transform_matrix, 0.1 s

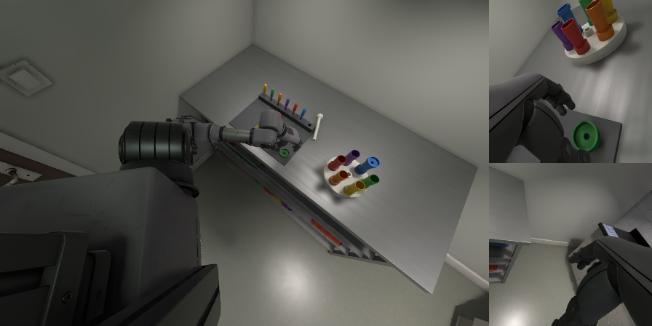R 486 -386 1226, 0 0 -100, 100 0 0, 96, tips 15 -12 123, 26 105 124, 5 106 125, -16 106 122, -40 102 103. L 420 405 926, 0 0 -100, -100 5 0, 62, tips 15 -8 124, 24 -85 125, 5 -85 125, -11 -40 66, -27 -38 60. Base. Head 81 66. Camera 169 59 1617, 6 40 -91, 99 -15 0
right matrix: 0.000 1.000 0.000 0.486 1.000 0.000 0.002 -0.386 0.002 0.000 -1.000 1.226; gripper: 0.096; thumb: 0.015 -0.012 0.123; index: 0.026 0.105 0.124; middle: 0.005 0.106 0.125; ring: -0.016 0.106 0.122; little: -0.040 0.102 0.103
left matrix: -0.049 -0.999 0.001 0.420 -0.999 0.049 0.002 0.405 -0.002 -0.001 -1.000 0.926; gripper: 0.062; thumb: 0.015 -0.008 0.124; index: 0.024 -0.085 0.125; middle: 0.005 -0.085 0.125; ring: -0.011 -0.040 0.066; little: -0.027 -0.038 0.060
base: 0.000 0.000 0.000
head: 1.422 1.153

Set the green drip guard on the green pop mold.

right matrix: 0.000 1.000 0.000 0.486 1.000 0.000 0.000 -0.386 0.000 0.000 -1.000 1.226
left matrix: -0.048 -0.999 0.001 0.420 -0.999 0.048 0.004 0.406 -0.004 -0.001 -1.000 0.919; middle: 0.005 -0.086 0.125; little: -0.027 -0.038 0.059
